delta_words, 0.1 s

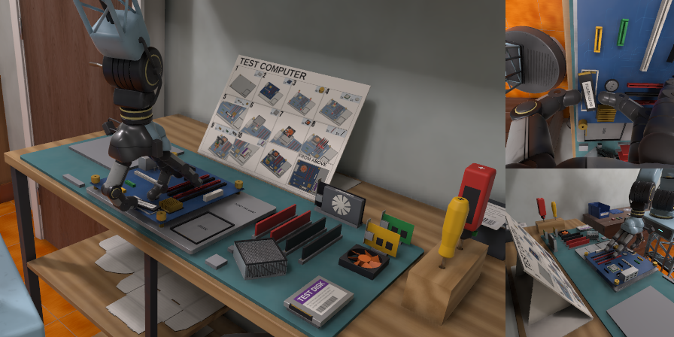R -190 469 895, 4 100 4, 65 -6 75, 27, tips 0 -26 158, 30 124 157, 0 24 161, -30 124 157. Base. Camera 514, 3 39 92, 100 -8 0

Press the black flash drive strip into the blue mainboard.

R down 1 tipaway 0 open 1t500500500i500500500m500500500r500500500 B500500500
